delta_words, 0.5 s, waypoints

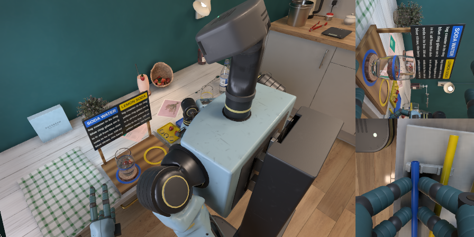R 29 797 737, 0 100 0, -74 0 67, 3, tips 19 -9 131, 19 10 131, -19 9 131, -19 -10 130. L -271 657 353, -29 7 96, 3 -100 8, 112, tips 19 66 131, 19 -66 131, -19 -66 131, -19 66 131. Base. Camera 823, -3 65 76, 100 4 0

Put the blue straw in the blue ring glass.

R left 1 up 22 near 1 close 3t500505498i500490496m500491496r500508496 L right 0 B500500500
